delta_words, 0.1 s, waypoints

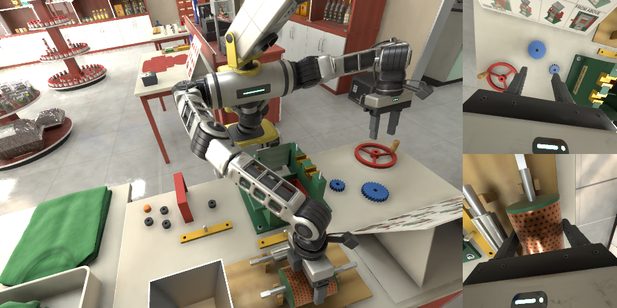R 120 597 230, 4 99 -14, 25 -14 -96, 84. L 409 428 565, 5 98 -20, -97 0 -25, 50. Base. Camera 661, -7 63 77, 99 11 0

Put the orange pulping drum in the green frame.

R up 56 away 10 tipaway 0 close 10 L away 1 tipaway 0 B501500500
